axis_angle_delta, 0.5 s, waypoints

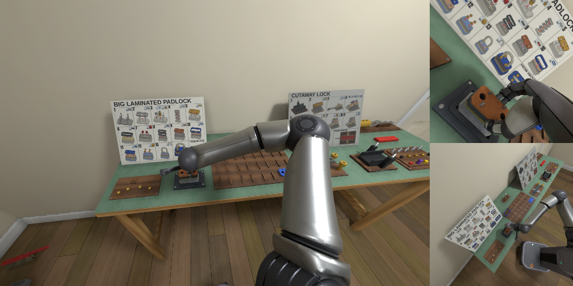R 508 -165 63, 4 4 -100, 90 -43 2, 35, tips 11 16 104, 20 63 105, 5 64 104, -8 37 46. Base. Head -32 40. Camera 123 -47 542, 65 -41 -64, -53 -85 0

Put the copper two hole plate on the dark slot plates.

position: 0.0 0.0 0.0; rotation: 0.09 0.99 0.09 0.5; gripper: 4.6; thumb: 0.1 -0.7 0.0; index: 0.0 0.6 0.0; middle: 0.0 0.7 0.0; ring: 0.0 -0.2 0.3
base: 0.0 0.0 0.0
head: 0.2 0.0
